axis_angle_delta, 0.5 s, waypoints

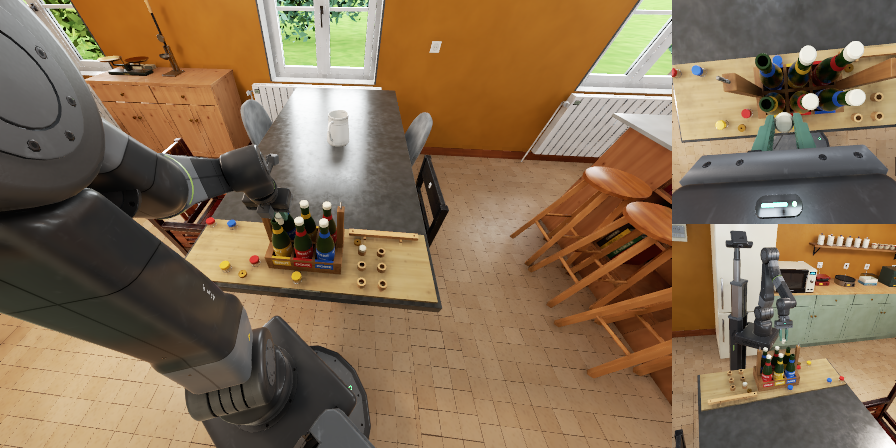R 305 -293 297, 19 -28 -94, -82 -58 0, 26. Base. Head -49 48. Camera -118 -60 763, 44 -50 -74, -75 -66 0

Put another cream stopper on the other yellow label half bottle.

position: 4.2 -0.3 -0.3; rotation: 0.23 -0.95 -0.23 0.4; gripper: 1.4
base: 0.0 0.0 0.0
head: 0.1 -0.1
